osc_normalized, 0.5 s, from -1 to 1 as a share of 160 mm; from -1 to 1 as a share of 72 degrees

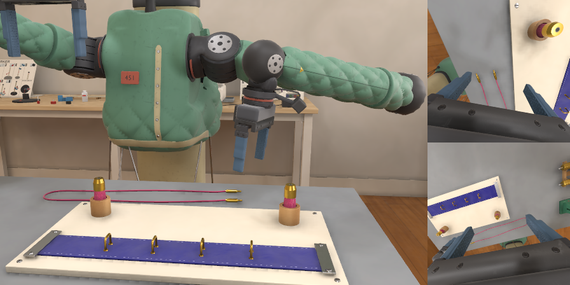R 747 57 340, 0 0 -100, 0 -100 0, 110. L 535 378 107, -1 -12 -99, 95 -30 3, 110. Camera 1350 447 334, -96 -17 -23, -18 98 0

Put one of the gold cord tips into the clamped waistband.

[0.000, 0.000, 0.000, 0.000, 0.000, 0.000, -1.00, 0.000, -0.135, -0.058, 0.015, 0.011, 0.075, -1.00]
